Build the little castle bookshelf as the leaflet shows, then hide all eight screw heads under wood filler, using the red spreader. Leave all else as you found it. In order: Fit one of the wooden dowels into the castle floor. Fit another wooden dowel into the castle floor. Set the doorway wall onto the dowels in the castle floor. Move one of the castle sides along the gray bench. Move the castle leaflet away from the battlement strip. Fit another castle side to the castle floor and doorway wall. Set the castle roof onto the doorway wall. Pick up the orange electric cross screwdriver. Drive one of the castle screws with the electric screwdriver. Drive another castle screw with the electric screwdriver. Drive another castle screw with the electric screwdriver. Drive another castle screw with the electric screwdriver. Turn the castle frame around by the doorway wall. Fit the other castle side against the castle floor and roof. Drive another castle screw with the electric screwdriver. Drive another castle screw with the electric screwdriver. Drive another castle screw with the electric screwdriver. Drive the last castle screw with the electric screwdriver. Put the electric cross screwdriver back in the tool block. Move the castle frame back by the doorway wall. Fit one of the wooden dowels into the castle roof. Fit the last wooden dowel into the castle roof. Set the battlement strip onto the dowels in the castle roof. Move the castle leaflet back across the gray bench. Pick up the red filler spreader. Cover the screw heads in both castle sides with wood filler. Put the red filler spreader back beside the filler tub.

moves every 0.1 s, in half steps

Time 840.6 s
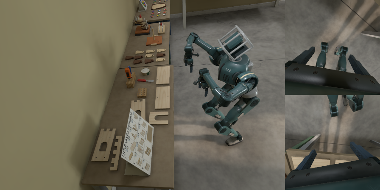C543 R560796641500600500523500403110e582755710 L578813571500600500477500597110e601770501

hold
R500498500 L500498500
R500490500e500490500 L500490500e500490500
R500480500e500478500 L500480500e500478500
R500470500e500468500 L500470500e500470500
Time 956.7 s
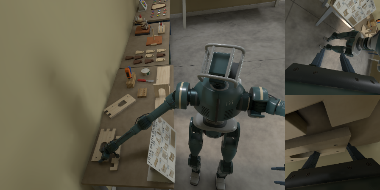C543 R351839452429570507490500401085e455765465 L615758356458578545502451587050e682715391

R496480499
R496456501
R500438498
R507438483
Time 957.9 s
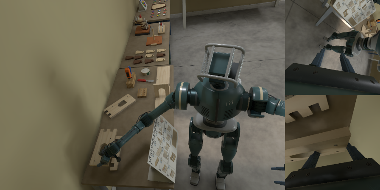C543 R366805425429570507489499401085e457772476 L615758356458578545502451587050e682715391

R545424440502498500500
R545422442
R545422442
R545420442
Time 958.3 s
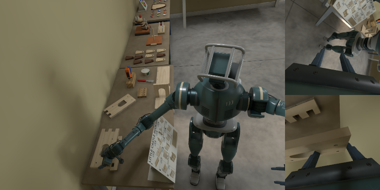C543 R376789413429570507490499401085e457770469 L615758356458578545502451587050e682715391

R543422442
R538434449
R529450458
R518470475
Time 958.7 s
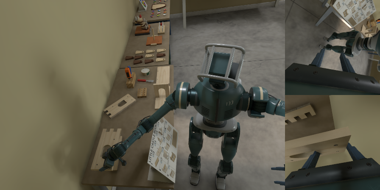C543 R383776403429570507490499401085e457767460 L615758356458578545502451587050e682715391

hold
hold
R500498502504500501500
hold
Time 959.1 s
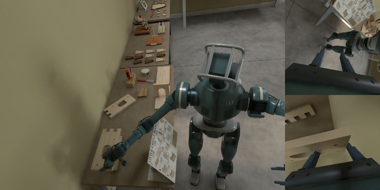C543 R383776402429570507490499400085e457767459 L615758356458578545502451587050e682715391

hold
R500498502504500499500
hold
B500500498
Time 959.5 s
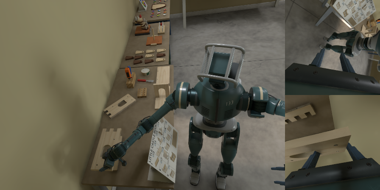C543 R383776402429570507490500400085e457766458 L615758356458578545502451587050e682715391

B499501492
B497502484
B495502474
B493503465
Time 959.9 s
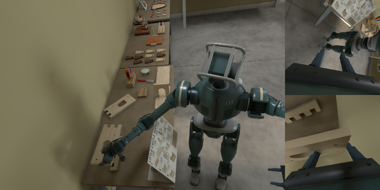C543 R380776415430570511484500401085e457766465 L609758355460578548507451587050e680715387

B492504456
B491505449
B489506441
B488507435
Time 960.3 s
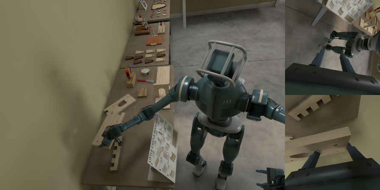C543 R377776450432570522469500405085e460766486 L593758355469578554521451584050e669715376

B487507429
R502496500504500499500 B487507425
B486508422
B486509420
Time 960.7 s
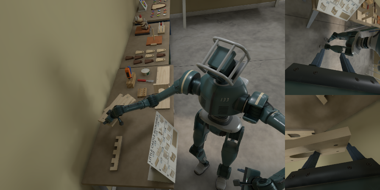C543 R381776501439570537448500414085e471766516 L570758359482578559540451577050e649715363

B486509418
B485508417
B485508419
B486508420
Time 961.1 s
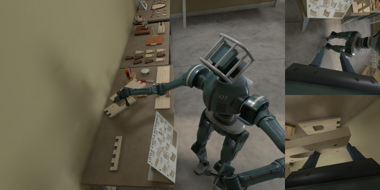C543 R399776552450570551429500430085e489766545 L548758369497578562557451566050e626715354

R502496500504500499500 B487508422
B487507427
B488507432
B489506438
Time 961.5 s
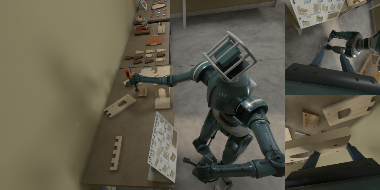C543 R424776593462570560416500446085e512766567 L531758382510578561570451552050e602715350

B490506445
R502498498 B491505452
B493504460
B494502469
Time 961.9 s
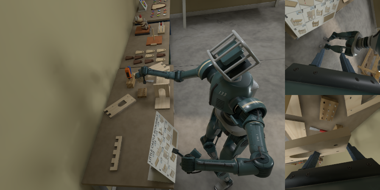C543 R445776615470570565409500458085e529766579 L522758392518578559576451542050e587715351

B496502479
B498501488
B500500494
B500499493
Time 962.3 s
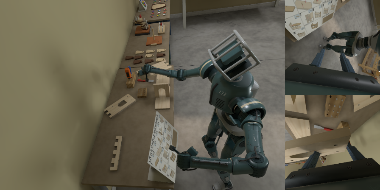C543 R450776621473570566408500461085e535766582 L519758394520578559578451539050e582715352

B500499485
B500498475
B500497465
B499497457
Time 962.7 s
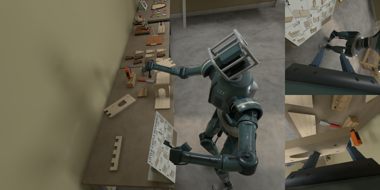C543 R462776634478570568405500469085e541766587 L512758403525578557581451533050e573715354

B499496449
B499495442
B500495436
B500495430
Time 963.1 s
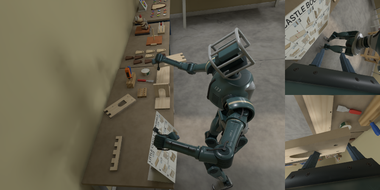C543 R491776660491570571401500487085e560766599 L499758423535578551585451518050e552715364

B500494425
B499493422
B499493420
B499494418
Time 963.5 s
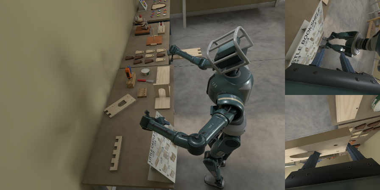C543 R536776685507570571401500510085e587766609 L488758453546578542587451497050e526715382

B499494417
B499493418
B500493421
B500494424
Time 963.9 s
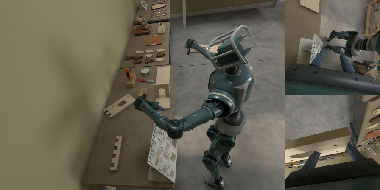C543 R586776699524570567406500534085e619766613 L484758486555578530584451476050e503715408

B499495427
B499495431
B500495437
B500495445
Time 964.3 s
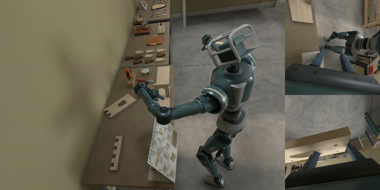C543 R629776701537570561414500552085e645766610 L487758512559578518577451460050e490715433

B500496452
B500497461
B500498469
B500498478
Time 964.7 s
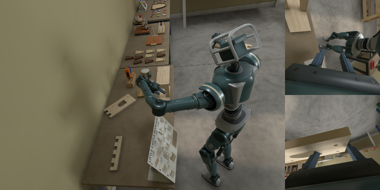C543 R653776698544570557421500561085e660766606 L490758527561578511572451452050e484715449

B500499487
hold
hold
hold
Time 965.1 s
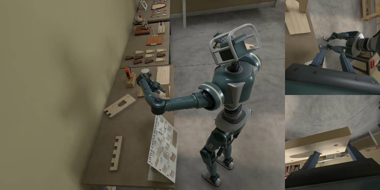C543 R655776698545570556422500562085e663766605 L491758528561578511572451451050e484715452

hold
hold
L500502500501504504500
L502506500499508508500
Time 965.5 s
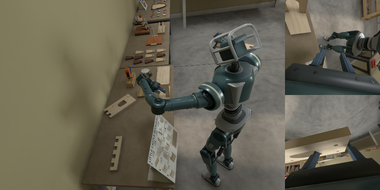C543 R655776698545570556422500562085e663766605 L491759528560580510572452449050e484715453

L504512499498514514500
L506516501499518520500
L507520505498522525500
L510522510499524529500
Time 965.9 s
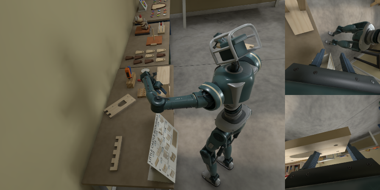C543 R656776698545570556422500562085e663766605 L492762529547588501571463440050e483713455

L511526516499524529500
L514528520498524527500
L517530528498524527500
L520534535498524527500
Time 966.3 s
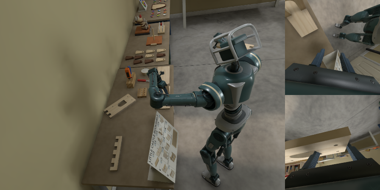C543 R655776698545570556422500562085e663766605 L496768535527596493565476428050e483711462

L522536545498524527500e503482564
L525538553499524529500
L526540558499524529500
L529546562498526527500
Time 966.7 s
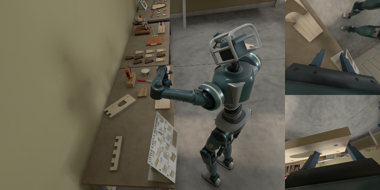C543 R656776698545570556422500562085e663766605 L501777546505599488555487417050e484708478

L530546568498524527500
L530548572499524529500
L530548572499524529500e540504603
L530550572500524526500e547508599
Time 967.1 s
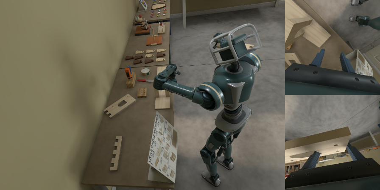C543 R655776698545570556422500562085e663766605 L508788562483598487540495409050e490709500

L529550572500524526500
L526548569498524527500
L525548565499526529500
L523548561501526528500
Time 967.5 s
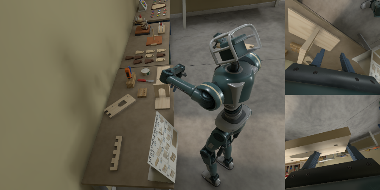C543 R655776698545570556422500562085e663767605 L513798577461592491523500403050e502714519

L520548557500524526500
L517546554498524527500
L514544548498526527500
L512542545500526526500
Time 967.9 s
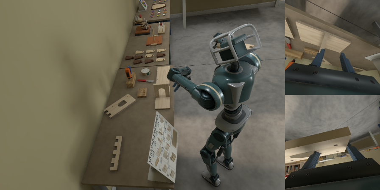C543 R656776698545570556422500562085e663767605 L517808588443582499505502400050e516723532

Re496498503 L511540539500524526500e550552530
L510538535500522524500e540558520
L506528525499516518500e531546513
L503516516500510512500e517530505
